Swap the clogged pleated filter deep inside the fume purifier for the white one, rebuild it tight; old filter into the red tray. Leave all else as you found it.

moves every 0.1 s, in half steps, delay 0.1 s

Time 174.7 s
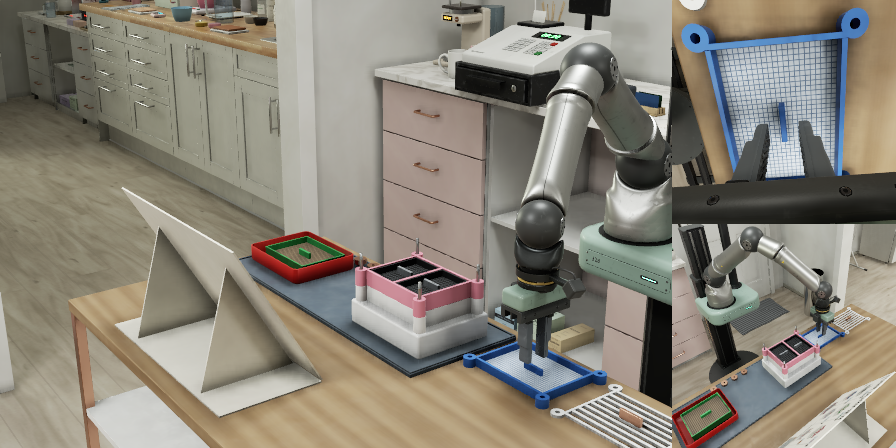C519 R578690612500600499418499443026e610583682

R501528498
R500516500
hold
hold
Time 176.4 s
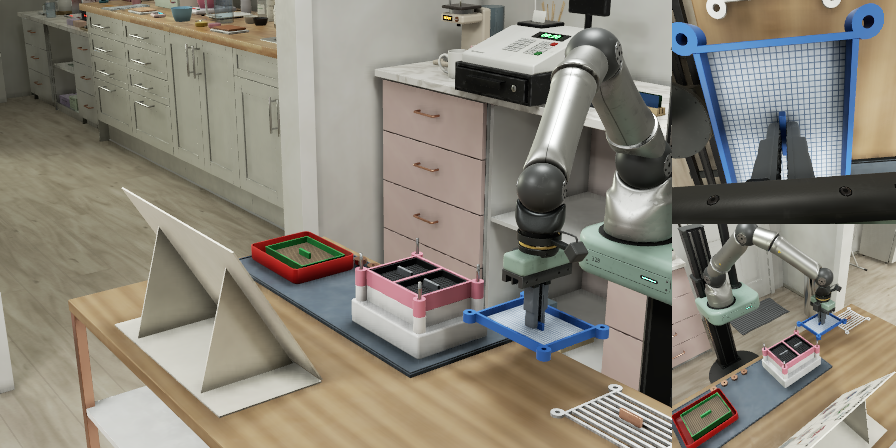C519 R578671612499600499418499443005e613577686

R470408528
R455422540
R443436550
R434454558
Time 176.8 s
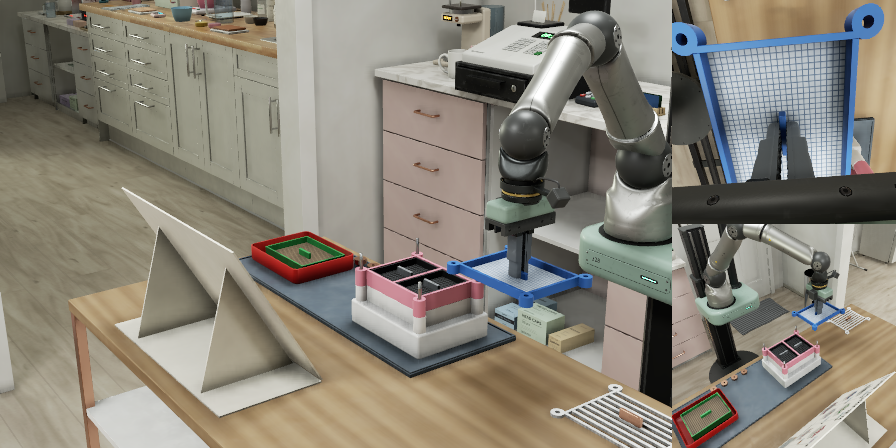C519 R570653619499600499418499443005e614571694

R428468562
R425486566
R424498567
R424508567
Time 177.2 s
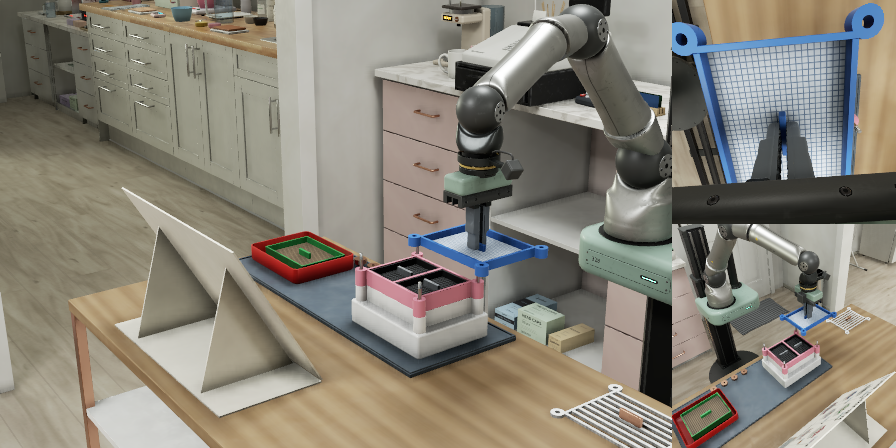C519 R554647633500600499418499443005e610569702

R424516567
R428526564
R437532557
R455532540
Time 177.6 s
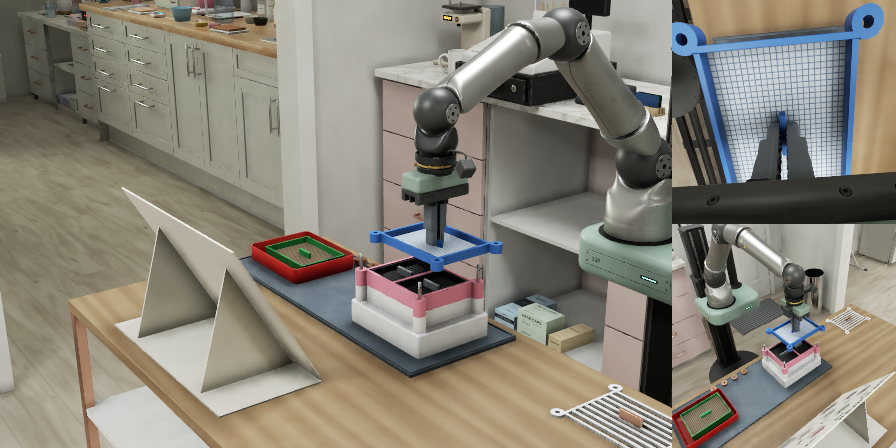C519 R538651648500600499418499443005e603571707

R475528523
R490516509
hold
hold
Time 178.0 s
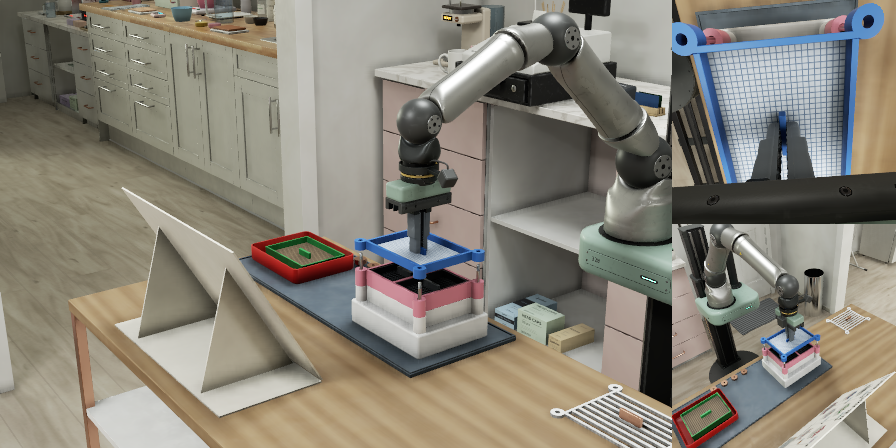C519 R533656652500600499418499443005e599573709

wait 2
R501506498
R501512498
R500518500
R500518500
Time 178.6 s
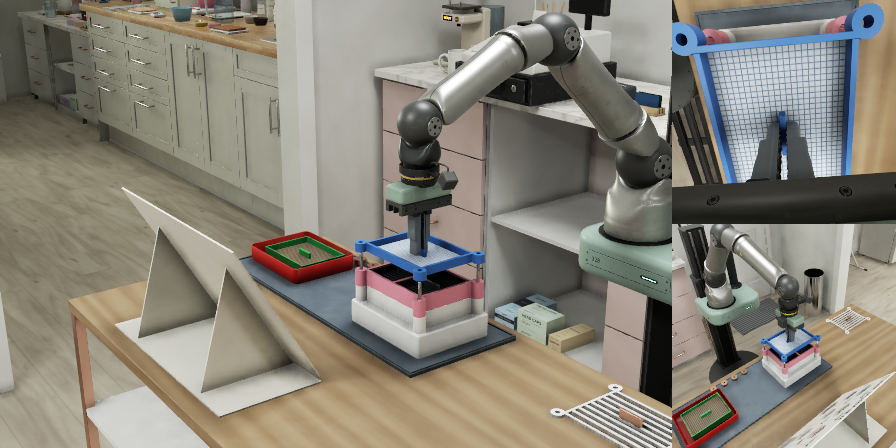C519 R533657652500600499418499443005e599573709

R500512500
hold
hold
R500516500
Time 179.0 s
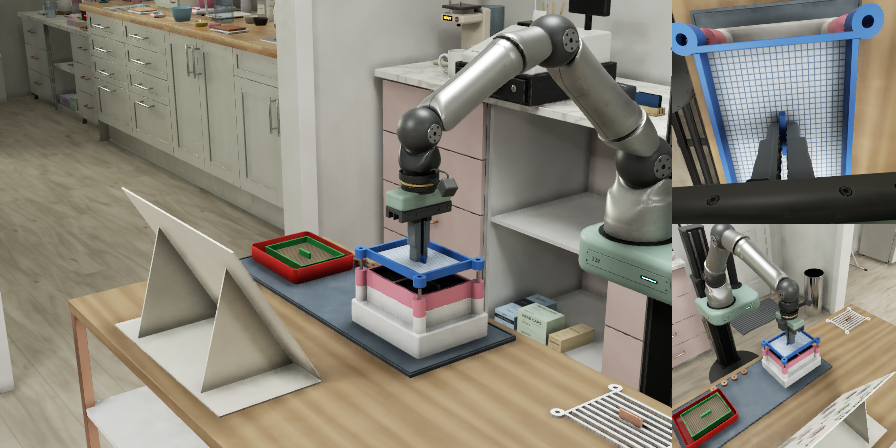C519 R533660652499600499418499443005e598574708

R500532500
R500532500
R502520501
R500510500
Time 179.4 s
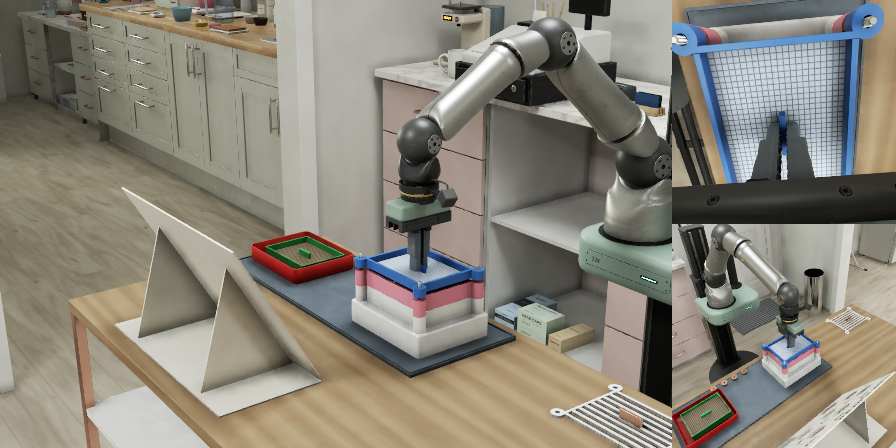C519 R533665652500600499418499443005e597575708

R500504500
hold
hold
R500504500500500500521
hold
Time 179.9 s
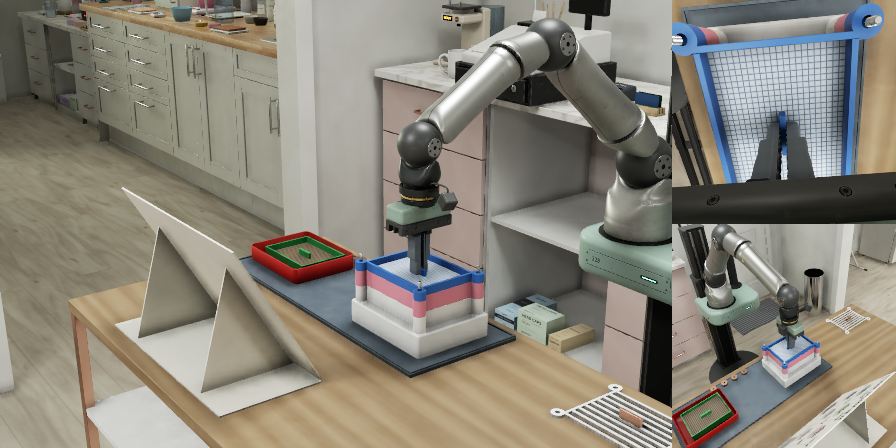C519 R533666652499600499418499443005e597575708

hold
hold
R500488500
R501468498
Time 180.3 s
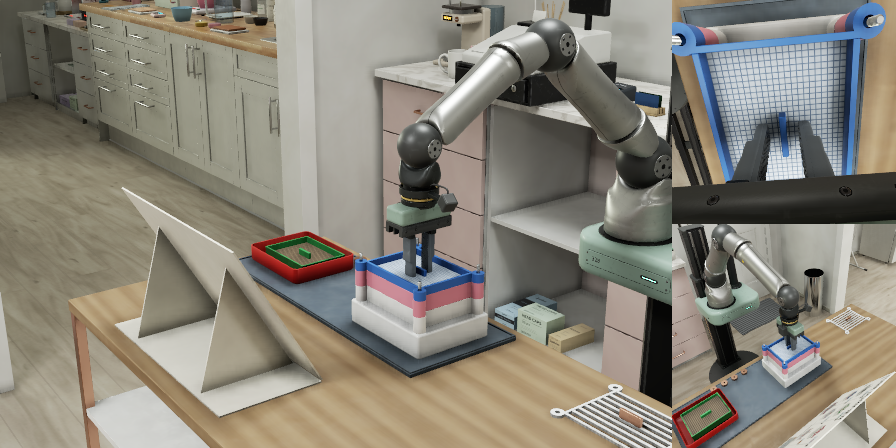C519 R533666652500600499418499443026e597575708

R512458489
R529464470
R547476448
R561490432e529496463
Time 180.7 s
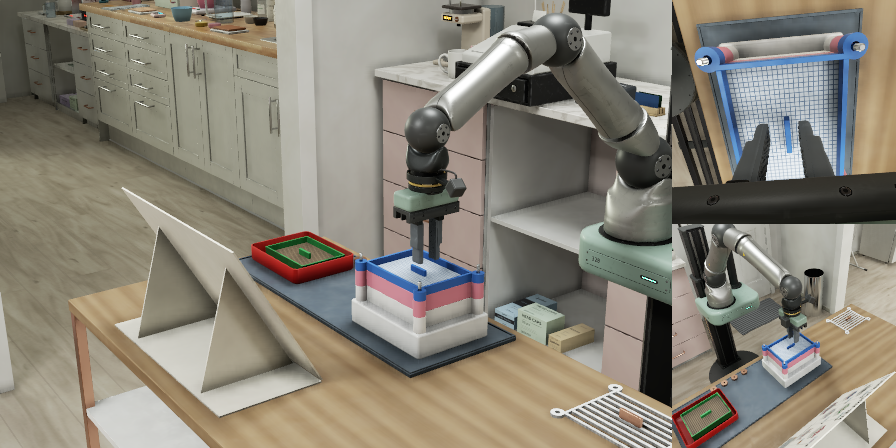C519 R537659647499600499418499443026e600573707

R568502424
R571510421
R570514422
R570516424
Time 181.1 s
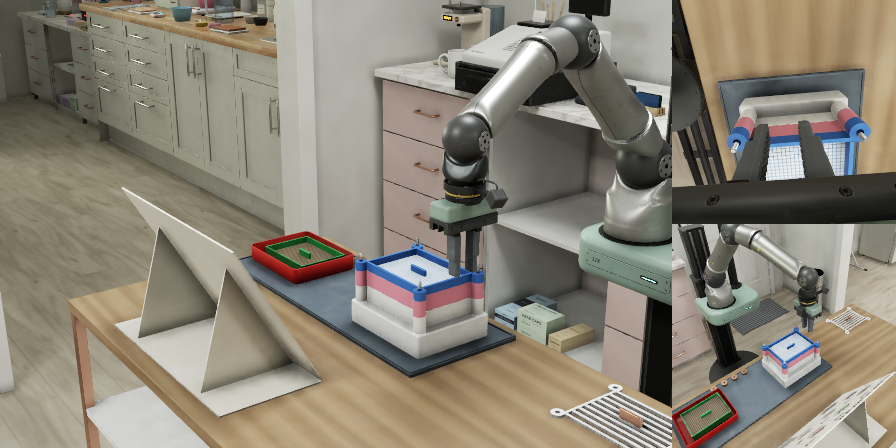C519 R553659631499600499418499443026e606573699

R570520424
R570522424
R570522422
R570522424
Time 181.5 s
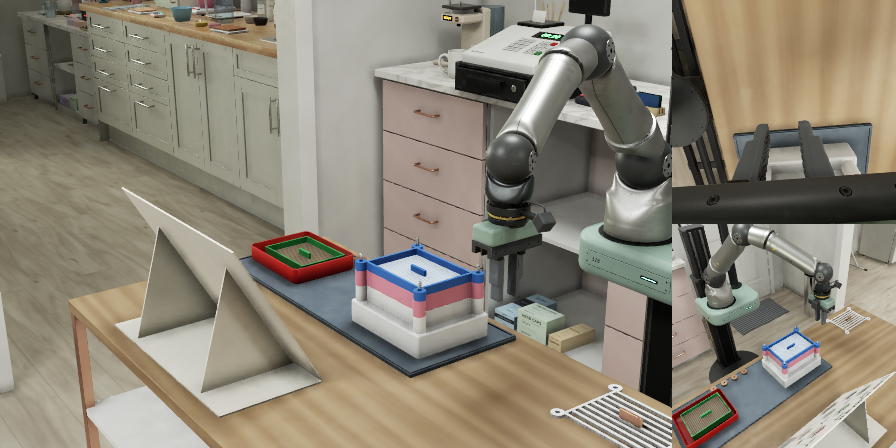C519 R568664614499600499418499443026e611576690

R570524424
R570524424
R570526424
R567526426
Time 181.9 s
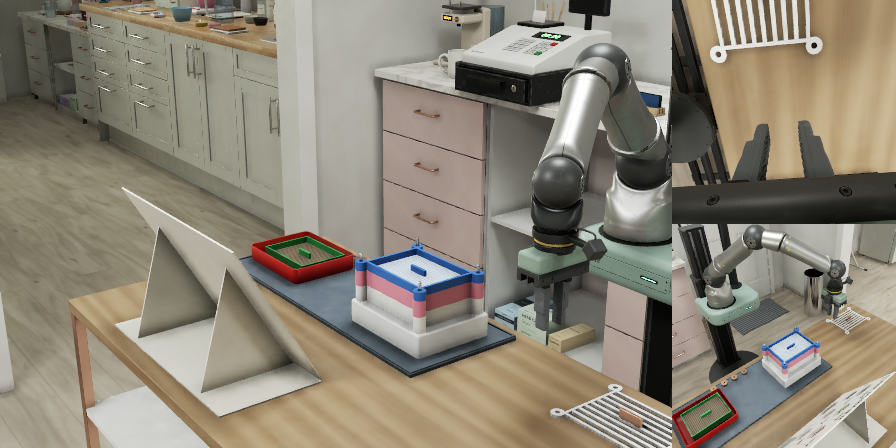C519 R584669597500600499418499443026e615583679

R567528426
R567528426
R562526434
R547520448
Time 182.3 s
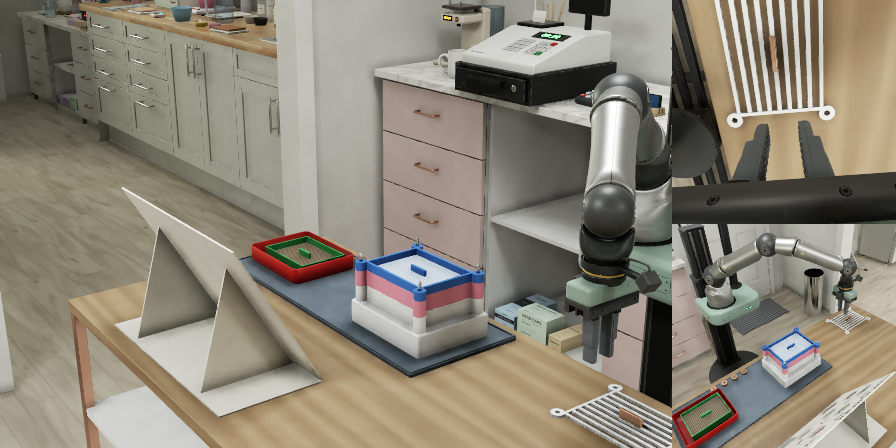C519 R598675581500600500418499443026e622594667

R528512467
R511506487
hold
hold
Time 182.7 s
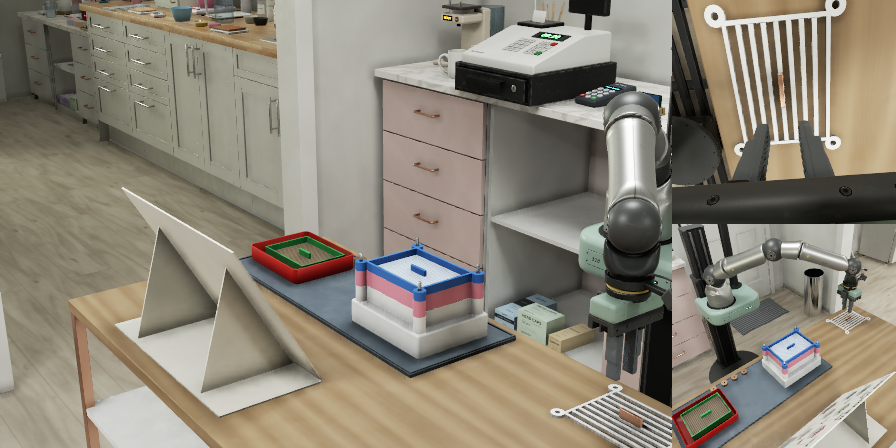C519 R604677575500600499418499443026e625601661

R505518491
R512536483
R516546478
R513546479
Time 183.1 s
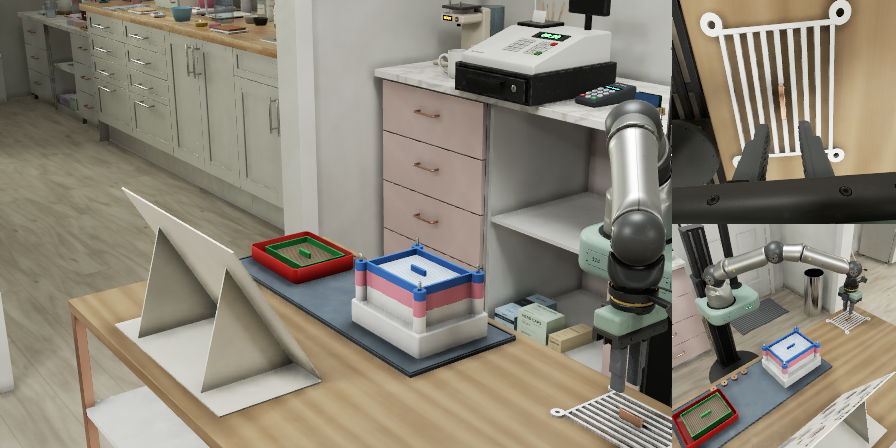C519 R606682572500600499418499443026e626604659

R509544486
R504538495
R500530500
R500528500
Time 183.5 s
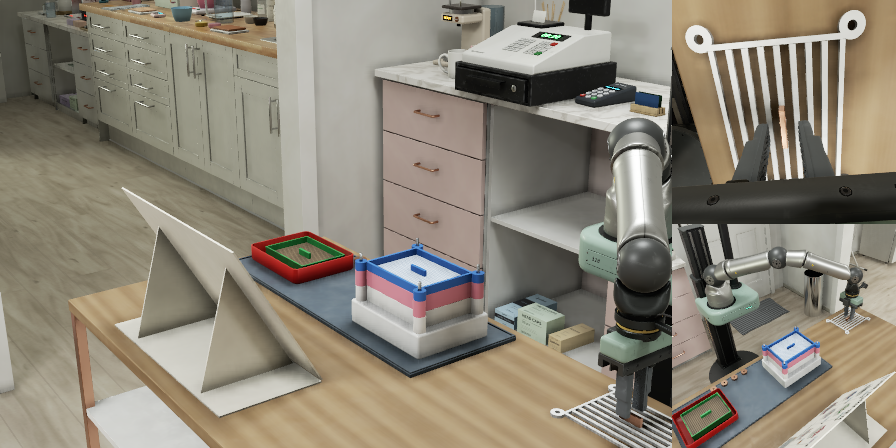C519 R607691570500600499418499443026e627612656

R500516500
hold
hold
R500500500500500500474
hold
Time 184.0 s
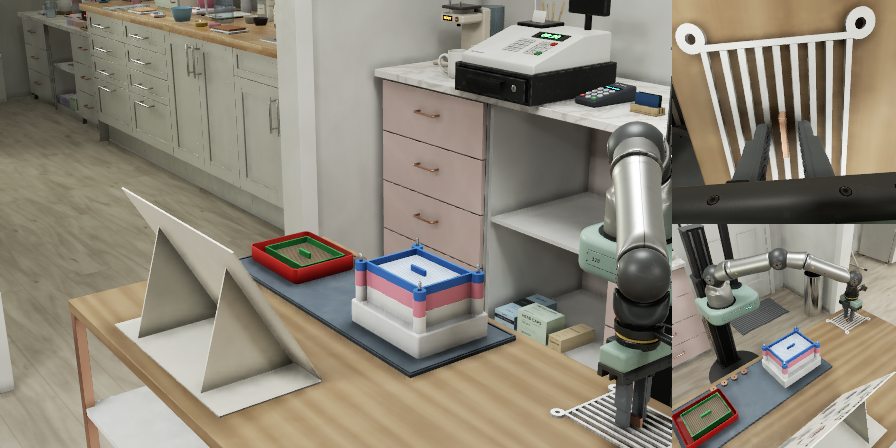C519 R607694570500600499418499443026e627613656

hold
hold
R500496500
R500476500
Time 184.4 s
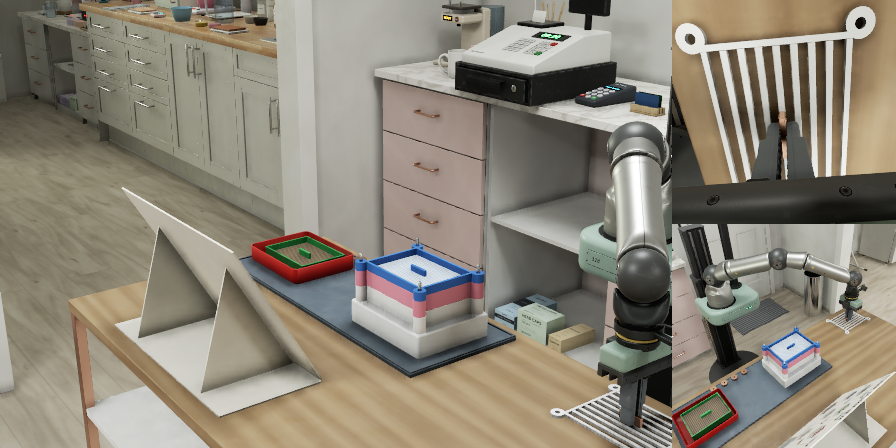C519 R607694570500600499418499443005e627613656

R497450503
R486426516
R471414530
R457414547
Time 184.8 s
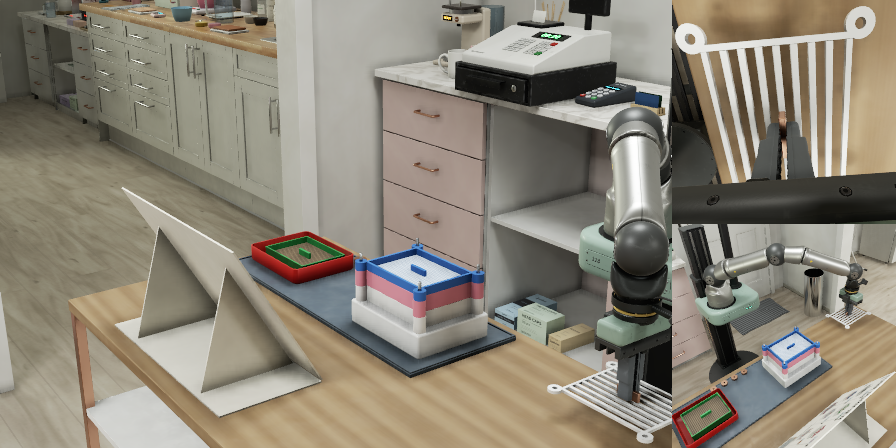C519 R605682572499600499418499443005e626607658

R449428559
R442440567
R436448571
R433456574
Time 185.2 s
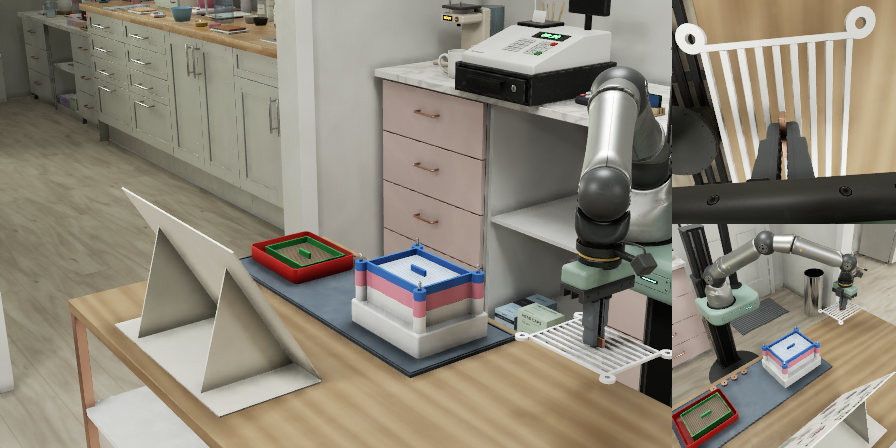C519 R593667585499600499418499443005e621592669

R433462574
R432466576
R430468578
R427472579
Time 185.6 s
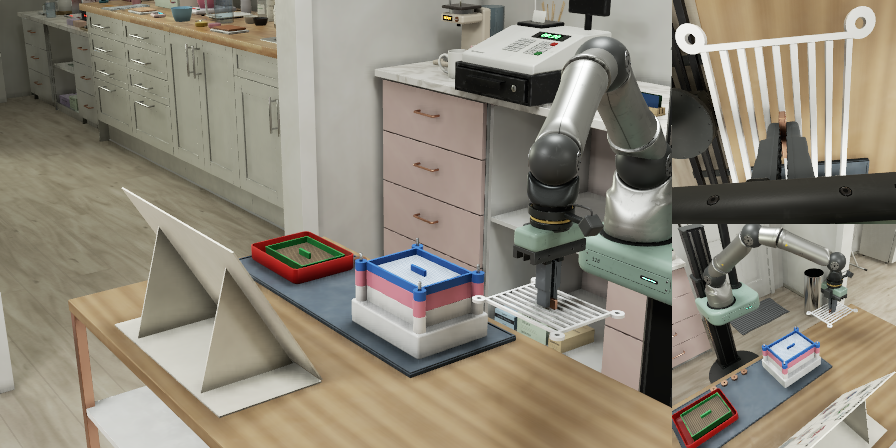C519 R578659602500600499418499443005e616580681

R429476579
R429480579
R429484579
R427486579
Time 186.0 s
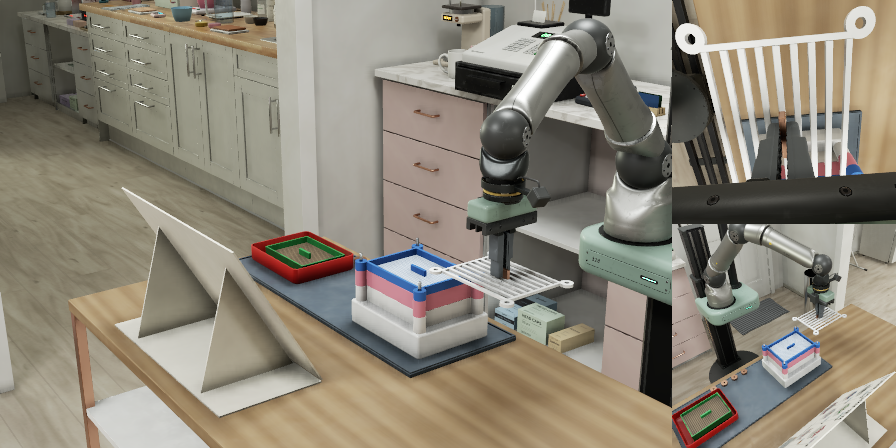C519 R562653620499600499418499443005e611574693

R429488579
R426492581
R426496581
R429502579
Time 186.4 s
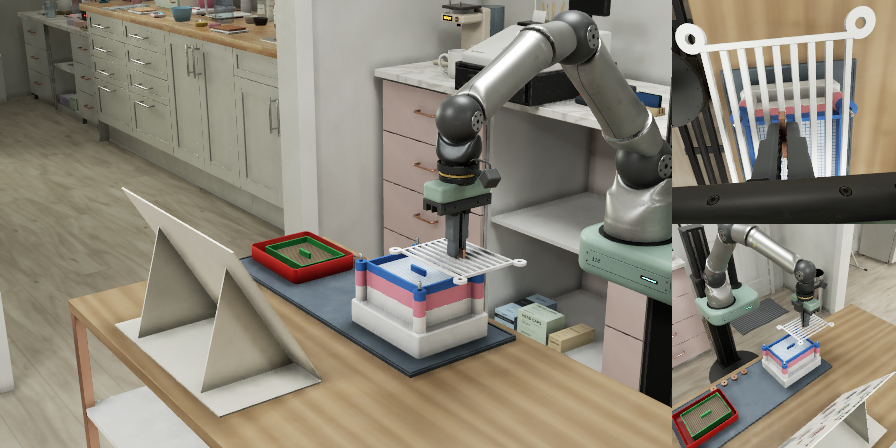C519 R546651638500600499418499443005e606571702

R435510573
R453520552
R473524529
R490516511
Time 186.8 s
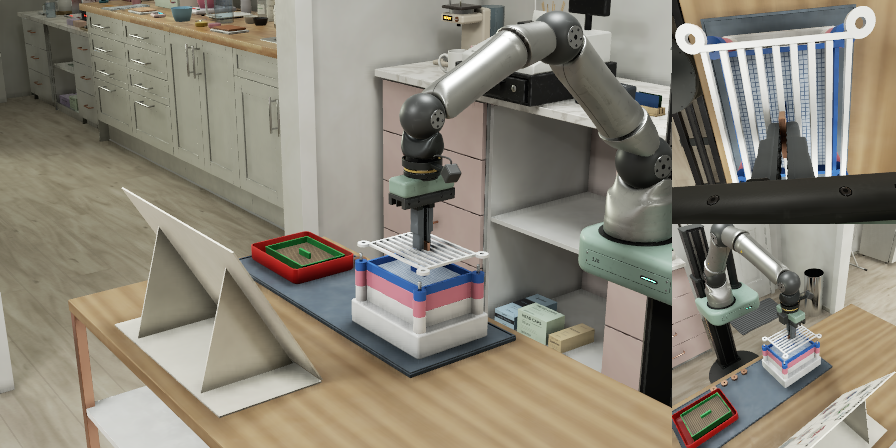C519 R534654651500600499418499443005e600572708

hold
hold
R500498500
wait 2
R500506500
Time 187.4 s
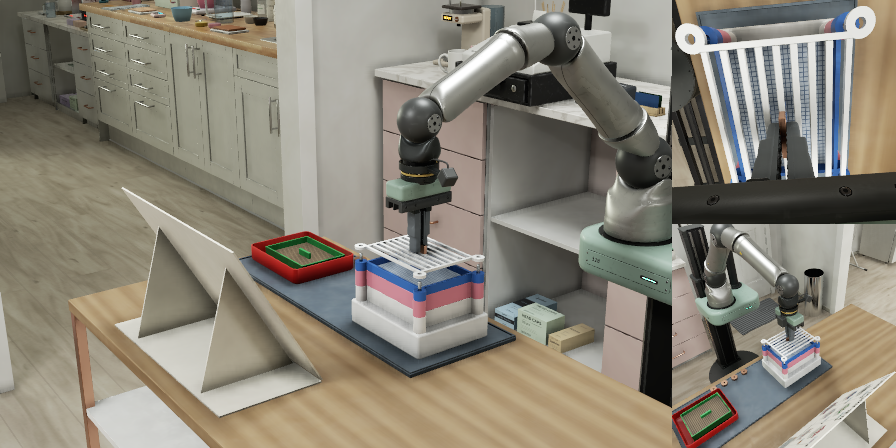C519 R533656652499600499418499443005e600573709

R500514500
R500518500
R500520500
R500522500
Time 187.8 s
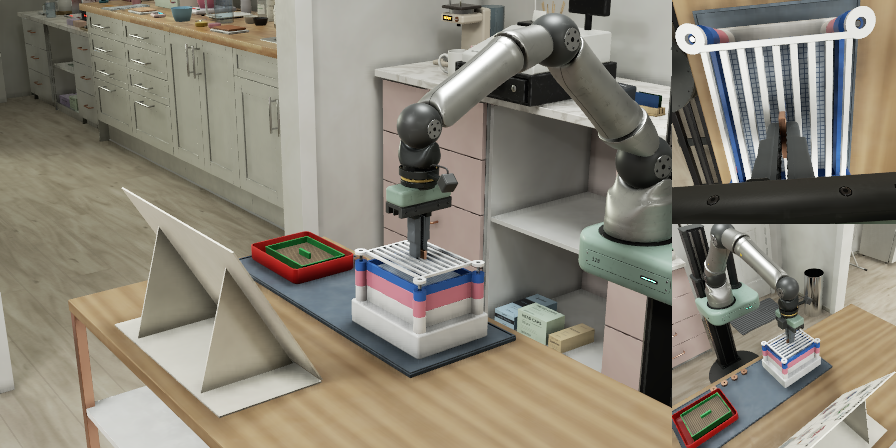C519 R533659652499600499418499443005e599573708

R500522500
R500512500
hold
hold
R500504500500500500521
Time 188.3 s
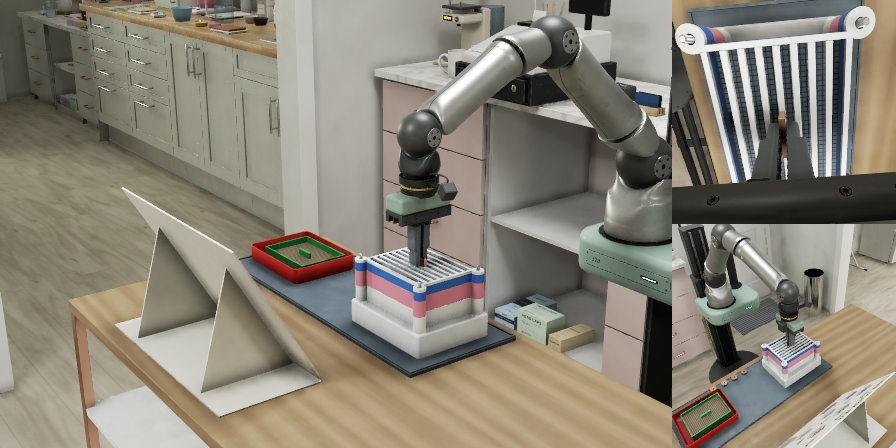C519 R533662652500600499418499443005e598574708

hold
R500502500
hold
R500488500500502500500
